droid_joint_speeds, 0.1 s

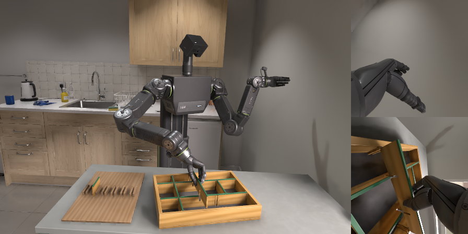R joints 48 54 -60 91 -100 44 110, 583 -243 85, 52 -14 -85, 11 99 -9, 1, tips 13 33 105, 17 47 106, 4 45 105, -10 42 102, -24 42 92. L joints 40 -4 21 138 118 72 -92, 399 477 482, 77 63 3, 63 -77 0, 81, tips 13 10 103, 18 -89 104, 3 -90 105, -11 -90 102, -24 -88 86. Torso joints 800. Base. Camera 1294 -730 578, -86 45 -24, 46 89 3

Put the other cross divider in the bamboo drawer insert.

[0.00, -0.05, 0.01, -0.12, 0.13, 0.05, -0.10, 1.00, 0.000, 0.000, 0.000, 0.000, 0.000, 0.000, 0.000, 0.000, 0.000, 0.000, 0.000, 0.000, 0.000, 0.000, 0.000, 0.00, 0.00, 0.00, 0.00, 0.00, 0.00, 0.00, 0.00, 0.000, 0.000, 0.000, 0.000, 0.000, 0.000, 0.000, 0.000, 0.000, 0.000, 0.000, 0.000, 0.000, 0.000, 0.000, 0.000, 0.000, 0.000, 0.00]
